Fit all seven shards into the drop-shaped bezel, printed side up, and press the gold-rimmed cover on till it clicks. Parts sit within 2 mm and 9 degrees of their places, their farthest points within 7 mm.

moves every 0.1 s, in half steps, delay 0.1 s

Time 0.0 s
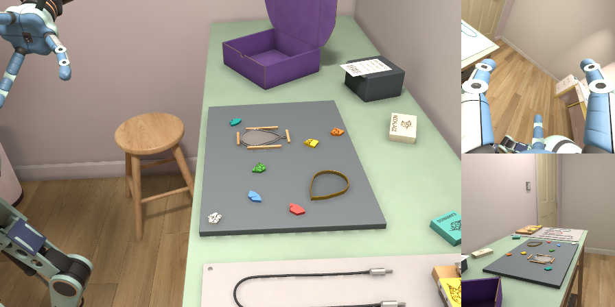C535 R411562402503523403401485494142t500418647i571541647m429541647e375473438

hold
B504501500
B514503500
B527506500
B540509499
B549510499
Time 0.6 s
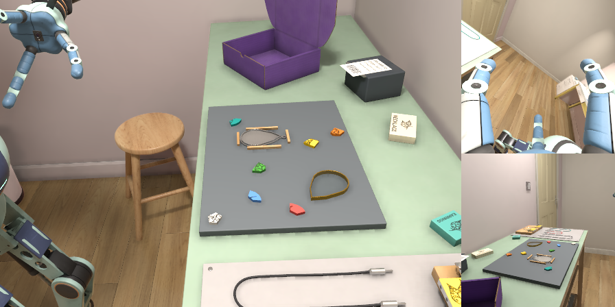C535 R421562402503524403401486494142t500418647i571541647m429541647e386473437

B556512499
B558513500
B558513500
B554511499
B548510499
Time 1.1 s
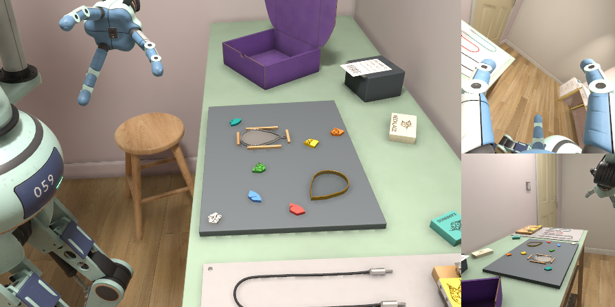C535 R454562402502523403401485494142t500418647i571541647m429541647e418473437

B537508499
B526506500
B512503500
hold
hold
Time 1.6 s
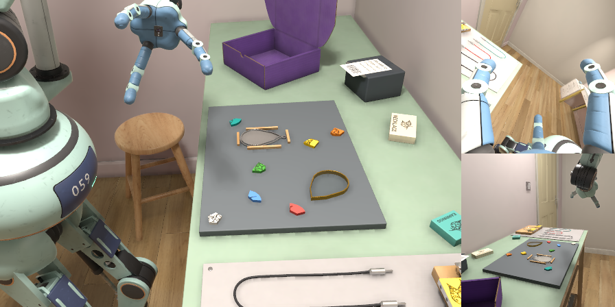C535 R467562401502523403401485494142t500418647i571541647m429541647e431473437

hold
hold
hold
hold
hold
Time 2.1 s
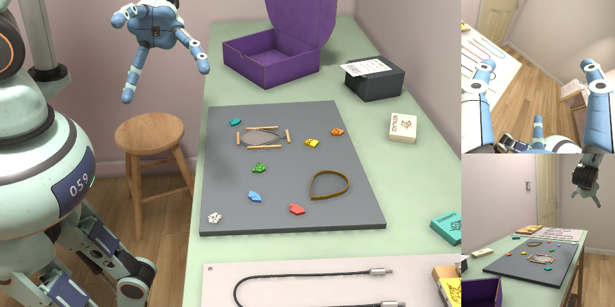C535 R466562401502523403401485494142t500418647i571541647m429541647e430473437

hold
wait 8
R502500501t500508500i493496500m507496500
R504500501501502498500t500512500i490494500m510494500
R509502506504504495500t500511500i490495500m510495500
R515506510507506492500t500508499i491495499m509495499
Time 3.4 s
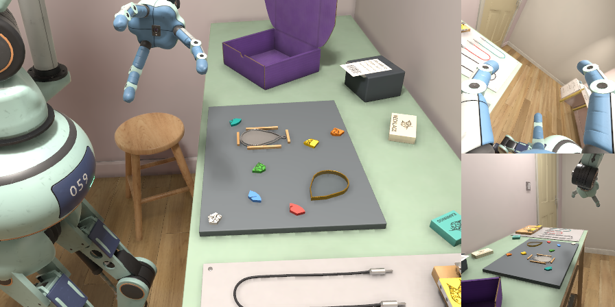C535 R467562402501524403401486495128t500428647i563536647m437536647e430473437

R526510517510512487500t500506500i491495500m509495500
R537514521514518482500t500505500i491494500m509494500
R545518527518522477500t500506500i490494500m510494500
R554522532520526471500t500507500i490494500m510494500
R561530537522534466500t500508500i490494500m510494500
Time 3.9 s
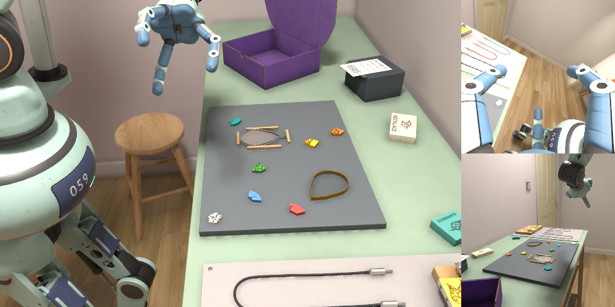C535 R476566408491537407401503510101t500438647i549528647m451528647e436476438

R565534541524538462500t500508500i490494499m510494499
R568538540524540460500t500508500i490494495m510494495
R568544540524542460500t500508500i490494490m510494490
R568550540523546460500t500509500i489494487m511494487
R568554540520548461500t500511495i490495491m510495491
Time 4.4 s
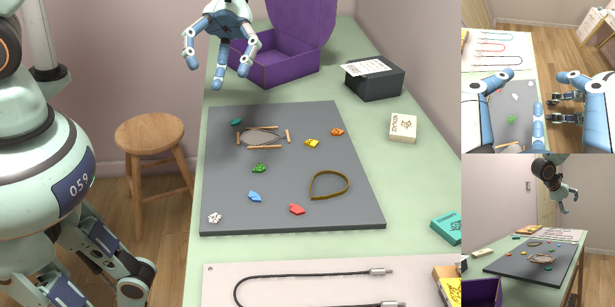C535 R493578419477562425418530550067t500450647i532518640m468518640e449485440

R568556540520548461500t500512491i492496495m508496495
R566556539519548462500t500512488i497498498m503498498
R565556541519552462500t500513490i497498499m503498499
R565558541519554462500
R562558538519554464500t500503501
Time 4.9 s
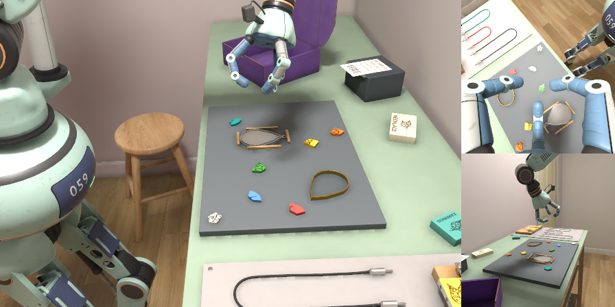C535 R512594432473583451465539585040t500470634i524514632m476514632e461496439

R562560538520556465500t500496504i495497498m505497498
R557558536520554467500t500497500i500500501m500500501
R556558533519556469500t500501497
R548558530518554471500t500503497i502501501m498501501
R542558525517552474500t500503499
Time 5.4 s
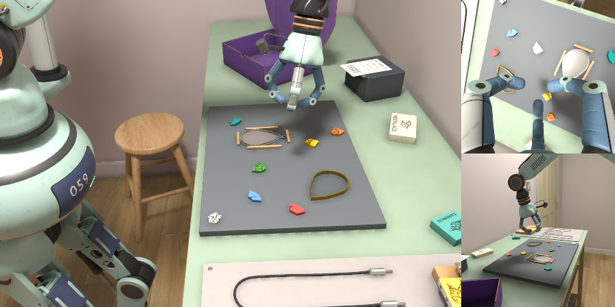C535 R528610442482596479525525594038t500470633i522513633m478513633e469506437

R534554522515546478500t500503500
R527552517514540480500
R521546513511534483500
R515538510510528487500
R510530508508522490500
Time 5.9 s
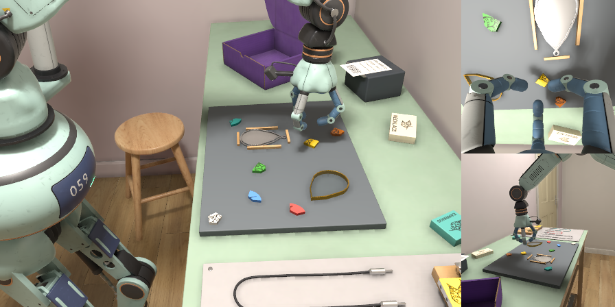C535 R537624448495600496562506578036t500474633i522513633m478513633e473511436

R505524504505516493500
R502516501504508495500
R502512501503504497500
R500506500501502498500
hold
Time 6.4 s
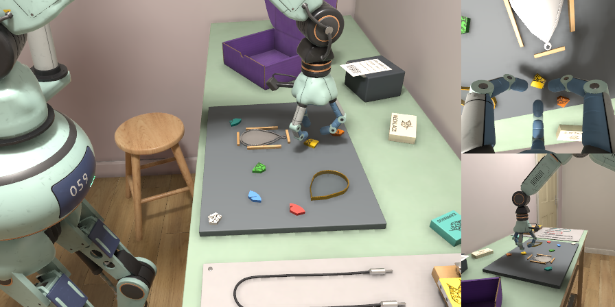C535 R539629449500600500570500571036t500474633i522513633m478513633e473512435

hold
hold
R500502500
hold
hold
hold
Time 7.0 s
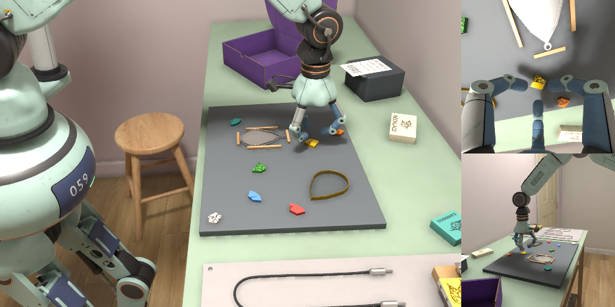C535 R539630449500600500570500571036t500474633i522513633m478513633e473512435

hold
R504508501500498500500
R506516502500494500500
R506524502500492500500
R506528502500494500500
R504528501
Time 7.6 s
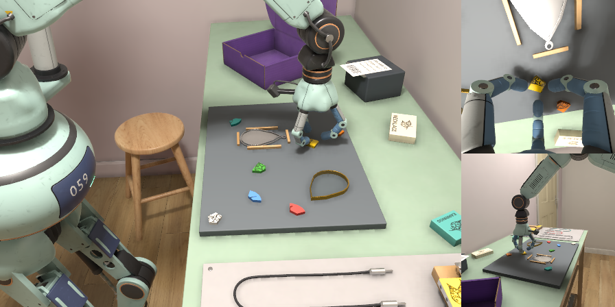C535 R540635450500600500567500574036t500474633i522513633m478513633e475516436

R500524500500498500500
R501516498
R500512500
hold
R500510500
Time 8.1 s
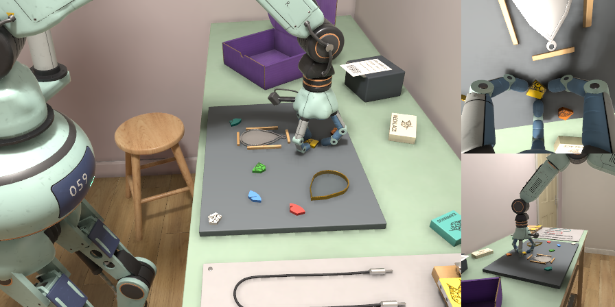C535 R540638450500600500566500575036t500474632i522513632m478513632e476519436

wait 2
R500500500t500504501i496498501m503498501
R500492500
R500492500t500504500i496498500m504498500
Rt500504500i495497500m505497500
hold
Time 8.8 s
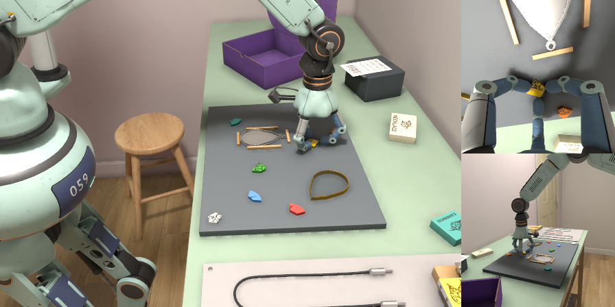C535 R540637450500600500566500575026t500479633i518510633m482511633e476518436

Rt500503500i496497500m504497500
Rt500504500i495497500m505497500
Rt500501499i497499498m503499498
Rt500503497i494497496m505497496
Ri494497495m506497495
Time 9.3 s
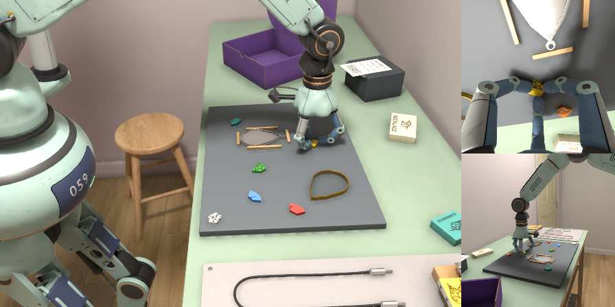C535 R540636450500600500566500575022t500480633i516509633m484509633e476518436

hold
hold
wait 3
R500498500
R500494500
R500488500
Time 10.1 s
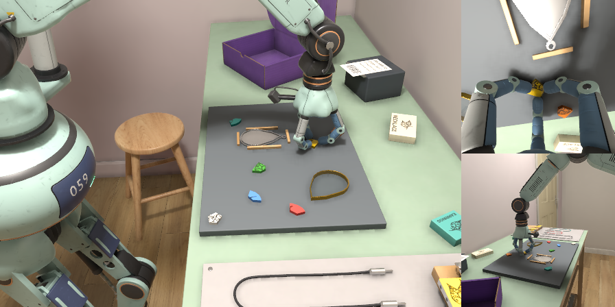C535 R540636450500600500566500575022t500480632i516509633m483509633e476517436

R497482501500498500500
R492478503501488498500
R485478505500474496500
R473478509499454493500
R461482512497438490500
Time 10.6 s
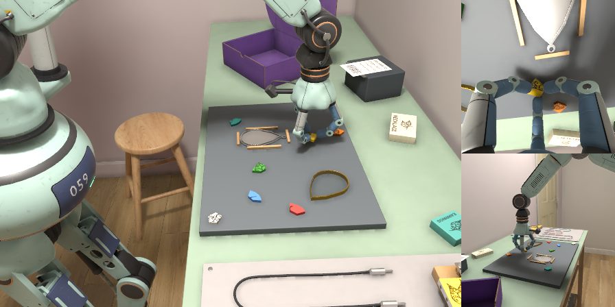C535 R538631450503600500555499584022t500480632i516509633m483509633e472510436

R455490514498428488500
R451494515496420490500
R451498515494418493500
R453500516493420495500
R455502514494424500500
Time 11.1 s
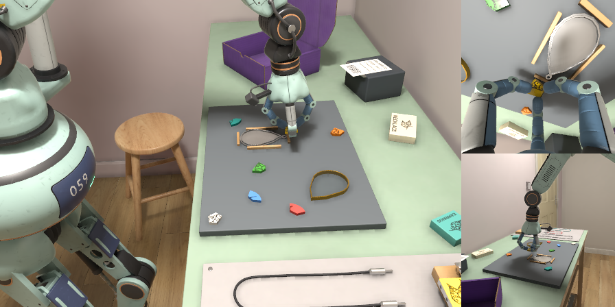C535 R525629454511599502486500599022t500480632i516509633m483509633e465500437

R460506514491430505500
R470512512492446510500t500503499m507498495
R479518509496460511500
R488516504497476512500
R495512502498490510500
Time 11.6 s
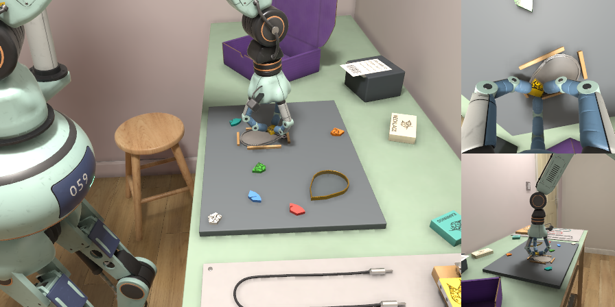C535 R516632457504600501438502578022t500480633i516508633m484509632e465501440

R497508501
R500504500499500502500
hold
hold
hold
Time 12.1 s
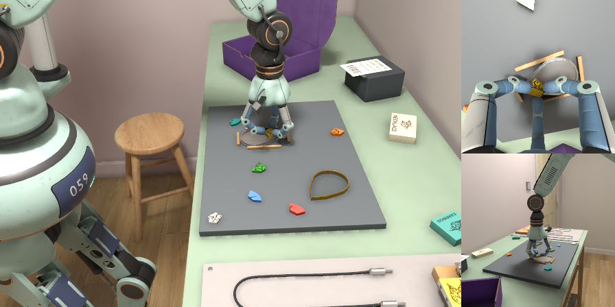C535 R516633457500600500436500576022t500480633i516508633m484509632e466502440

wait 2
R499502502497498501500
R497504501496498500500
R497508501t500503498i493498496m506498497
R499510502
R500508500
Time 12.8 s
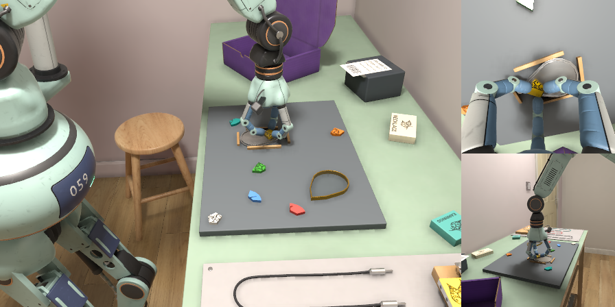C535 R515635458500600498435502576022t500480633i516509633m484509633e467504441

R500504500
R502502501
R506502500
R506500500
R506500500
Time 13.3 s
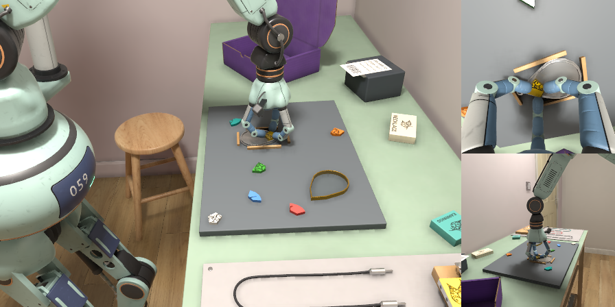C535 R516636458500600498435502576022t500480633i516509633m484509633e467504441

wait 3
Rt500501499i496499498m503499498
Rt500501500i499500500m501500500
Rt500498500i502501500m498501500
Rt500496500i503502500m497502500
Rt500497500
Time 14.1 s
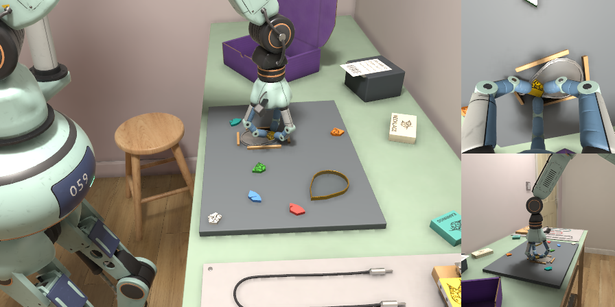C535 R517636458500600498435502576025t500478633i517509633m482510633e467505441

Ri503502500
hold
Ri501501500
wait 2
R500496500t500498500i501501500m498501500
R500490500
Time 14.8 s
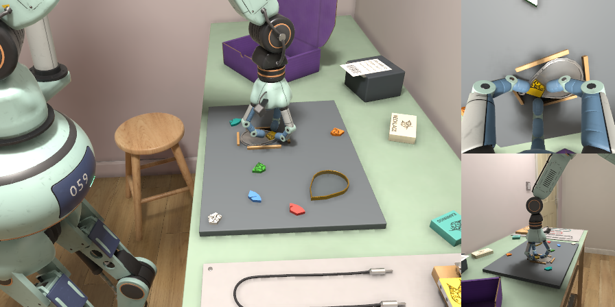C535 R517635458500600498435502576030t500477633i520512633m480511633e467505441

R506482500501504496500t500499500
R517476500502510490500m499501500
R541474499506522481500
R564476502509532478500
R583484503511540478500
